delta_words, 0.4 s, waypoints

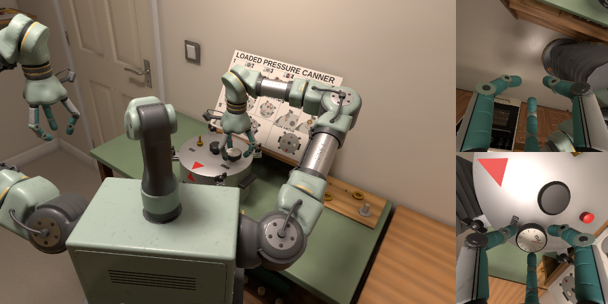R 42 577 831, 0 100 0, 67 0 74, 60, tips 0 -38 147, 33 19 147, -33 19 146. L -430 443 708, 0 100 0, 99 0 16, 41, tips 0 29 146, 25 -14 146, -25 -14 146. Base. Camera 771, 2 57 82, 100 -4 0

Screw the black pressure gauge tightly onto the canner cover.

R left 1 down 2 ccw 51 open 1t500500500i500500500m500500500 L right 0 open 1t500500500i500499500m500500500 B500500500
